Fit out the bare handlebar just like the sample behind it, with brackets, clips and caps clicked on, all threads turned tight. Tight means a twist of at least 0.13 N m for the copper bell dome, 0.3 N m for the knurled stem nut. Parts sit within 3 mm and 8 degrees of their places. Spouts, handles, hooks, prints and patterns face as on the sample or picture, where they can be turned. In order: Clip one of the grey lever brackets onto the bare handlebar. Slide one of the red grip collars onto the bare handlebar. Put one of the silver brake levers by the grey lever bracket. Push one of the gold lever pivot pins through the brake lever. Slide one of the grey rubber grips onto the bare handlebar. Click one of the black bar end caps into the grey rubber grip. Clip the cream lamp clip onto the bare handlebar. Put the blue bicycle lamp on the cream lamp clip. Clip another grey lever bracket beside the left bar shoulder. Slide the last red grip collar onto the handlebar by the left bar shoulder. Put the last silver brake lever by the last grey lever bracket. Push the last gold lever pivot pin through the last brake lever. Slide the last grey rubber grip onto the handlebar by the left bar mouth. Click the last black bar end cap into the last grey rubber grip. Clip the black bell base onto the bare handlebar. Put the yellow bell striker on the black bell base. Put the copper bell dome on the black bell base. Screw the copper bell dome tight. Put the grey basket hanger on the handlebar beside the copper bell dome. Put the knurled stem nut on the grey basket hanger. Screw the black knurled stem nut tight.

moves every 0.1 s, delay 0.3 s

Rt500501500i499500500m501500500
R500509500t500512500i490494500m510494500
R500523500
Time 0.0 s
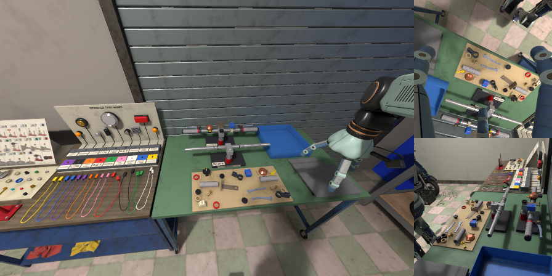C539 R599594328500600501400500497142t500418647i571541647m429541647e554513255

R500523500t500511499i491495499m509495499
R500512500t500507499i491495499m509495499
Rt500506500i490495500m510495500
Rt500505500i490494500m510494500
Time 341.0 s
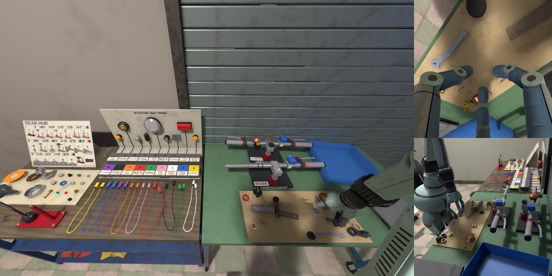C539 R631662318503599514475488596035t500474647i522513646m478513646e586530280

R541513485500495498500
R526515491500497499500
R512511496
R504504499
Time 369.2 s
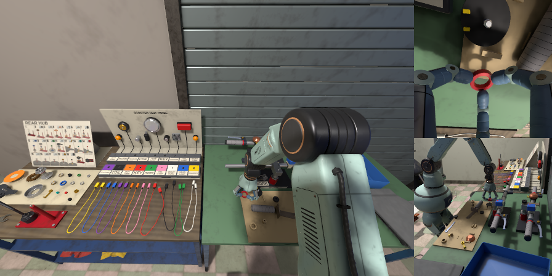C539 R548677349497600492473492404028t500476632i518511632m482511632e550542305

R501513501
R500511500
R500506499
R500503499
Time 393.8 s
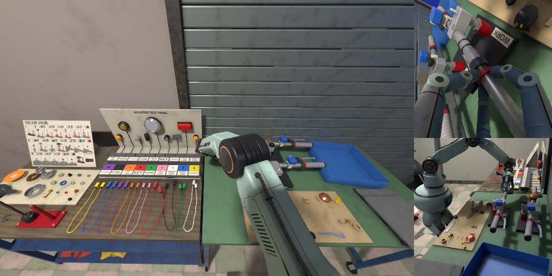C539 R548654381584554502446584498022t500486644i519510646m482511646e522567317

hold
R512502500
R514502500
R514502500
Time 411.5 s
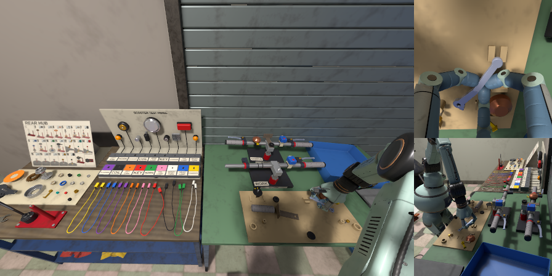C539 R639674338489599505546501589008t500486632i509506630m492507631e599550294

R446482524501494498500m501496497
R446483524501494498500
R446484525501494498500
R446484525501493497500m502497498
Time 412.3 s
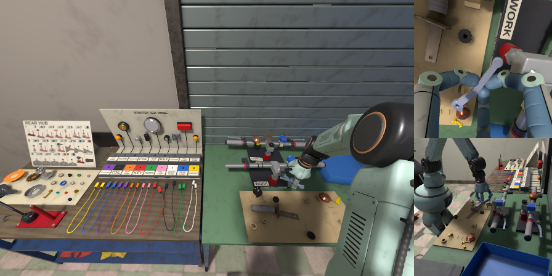C539 R599654356495600506533495594008t500486632i509507630m492506630e572534294

R448491531501493498500
R452499537501493497500
R454505542502493497500
R457509544501494498500
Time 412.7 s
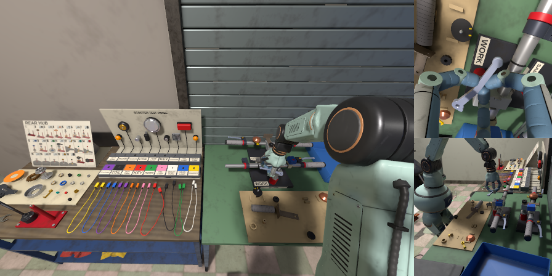C539 R574647368499600508522493597008t500486632i509506630m492506630e560532295

R457511545501494498500
R459513544501495498500
R462515542501496498500
R473520530501497499500
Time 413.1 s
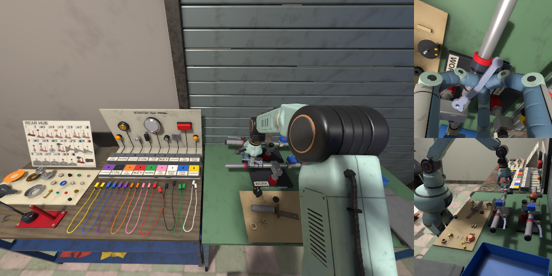C539 R554648385503600509512491599008t500486632i509507630m492506630e551541305

R485524517
R494516507
R499506502
hold
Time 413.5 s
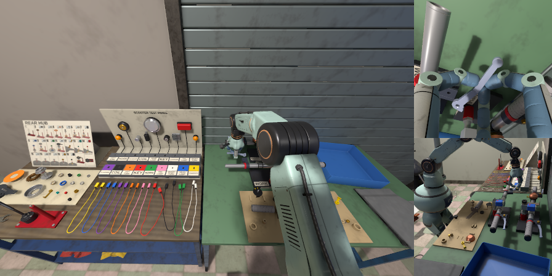C539 R539655401506599509505491599008t500486632i509507630m492507630e543557316

hold
R502500496499498501500
R503500492498497502500
R502500492
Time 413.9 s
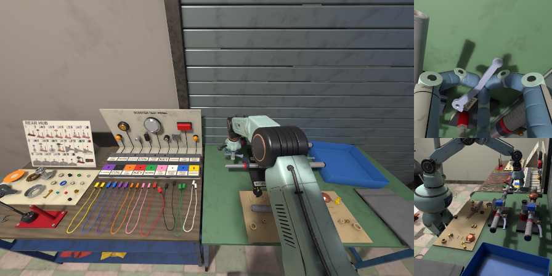C539 R537659403505599510505490599008t500486632i509506630m492506630e542561318

R501500494
R500499497
R500497499
R500497500
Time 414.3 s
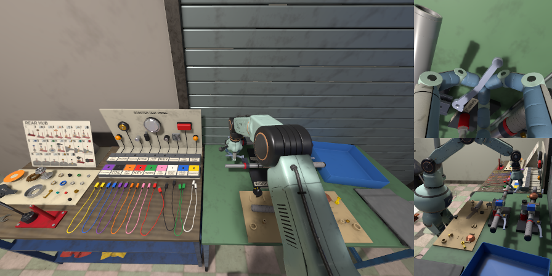C539 R537659401503600508502492600008t500486632i509506630m492507630e543559318

R500497500498500500500
R500501500492500500500
R500505500487500500500
R500505499490500500500
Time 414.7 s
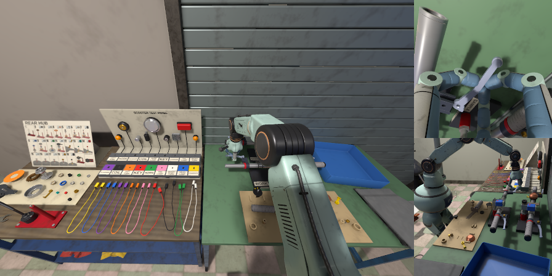C539 R537658400503600508502492600007t500486632i509506630m492507630e543558317

R500502498496500500500
hold
hold
hold
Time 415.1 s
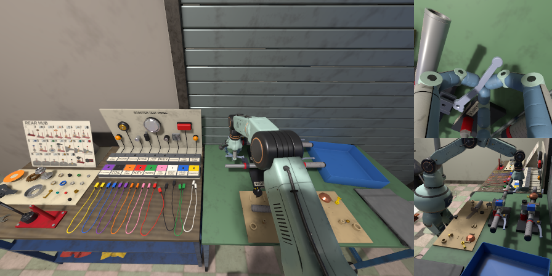C540 R537659399503600495502505600007t500486632i508506630m492507630e543567321

R496500500500502499500
R492500499500503498500
R493500497
R497500494
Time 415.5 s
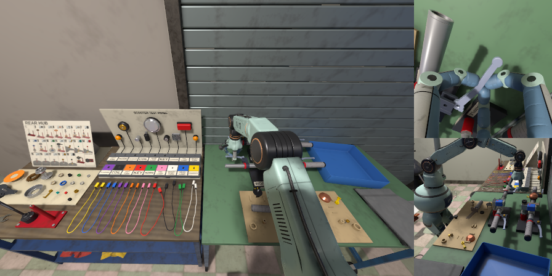C539 R537659399503600494502506600007t500486632i508506630m492507630e543567321

R500501493497500501500
R502501493495500502500
R505500496502500500500
R506499498510500498500
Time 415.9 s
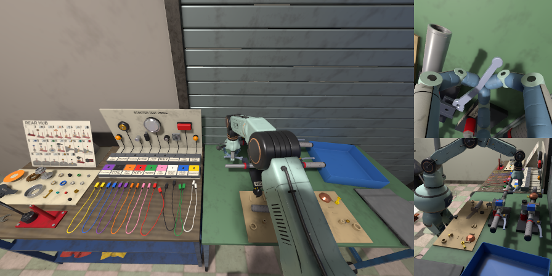C539 R535659398505600494505506600007t500486632i508506630m492507630e541566321

R506498498505500499500
R506500498496500501500
R507502500
R506501500499500500500
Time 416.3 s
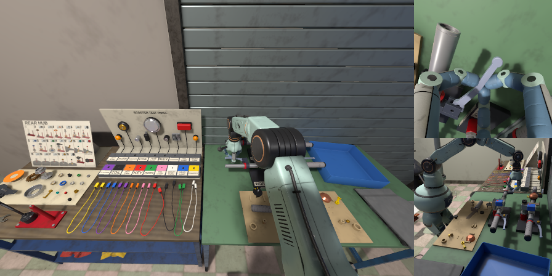C539 R537659396505600497505503600007t500486632i508506630m492507630e542562319

R504500499
R503502499
hold
hold
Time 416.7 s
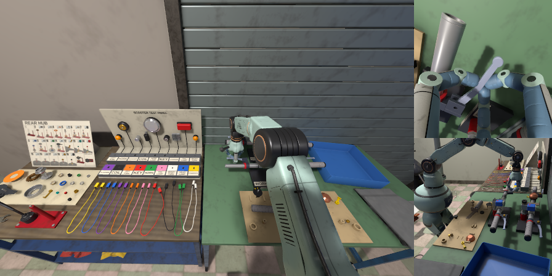C539 R539660395504600494505506600007t500486632i509506630m492507630e543563319

hold
R498499500
R495497501
R494498501496500501500
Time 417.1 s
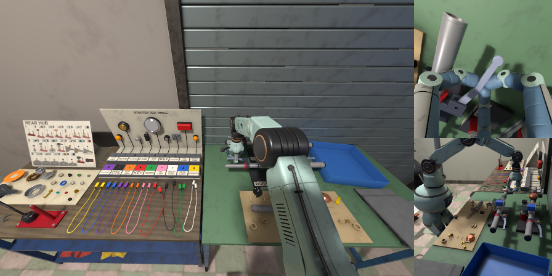C539 R540660395504600494505506600007t500486632i508506630m493507630e544563320

R494499500494500501500
R497500501503500499500
R499500500511500498500
R502499498505500499500
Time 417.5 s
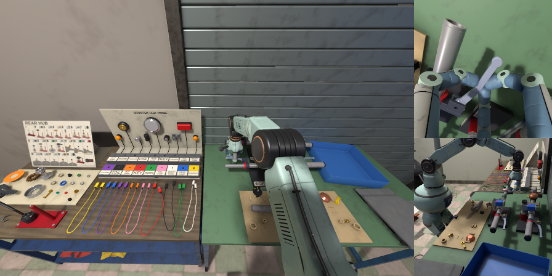C539 R538659395504600492505508600007t500486632i508506630m492507630e543564320

R505499498495500501500
R506501500
R505502500499500500500
R503502499501500500500
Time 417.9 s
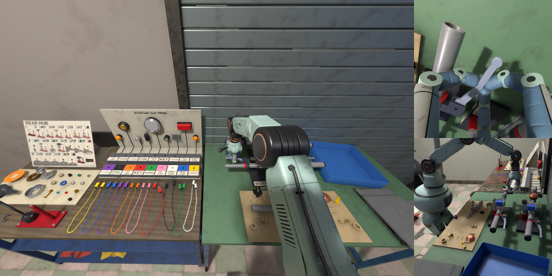C539 R538659396505600496505504600007t500486632i508506630m492507630e542561319

R502501499501500500500
R502501500
hold
hold
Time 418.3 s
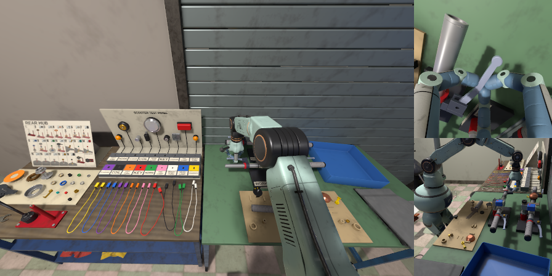C539 R539660395504600494505506600007t500486632i508506630m493507630e544563320

hold
R498499500
R495498501499500500500
R494499501496500501500
R495500500495500501500
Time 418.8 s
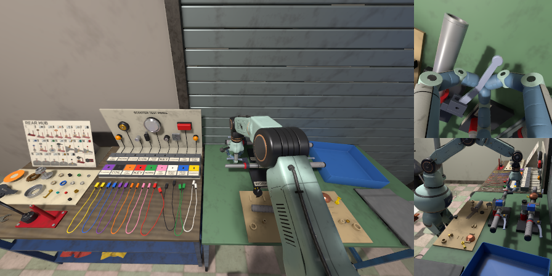C539 R539660395504600494505506600007t500486632i508506630m493507630e544562319

R497500500503500499500
R499499500510500498500
R503498499505500500500
R505499499496500501500m501495499
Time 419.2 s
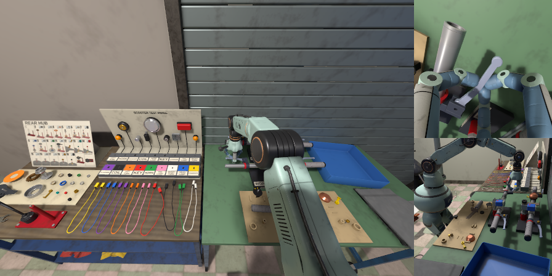C539 R537659395504599490505510599007t500486632i508506630m493507630e543565320

R506501500
R504502500499500500500
R503502499
R502502500m502497498
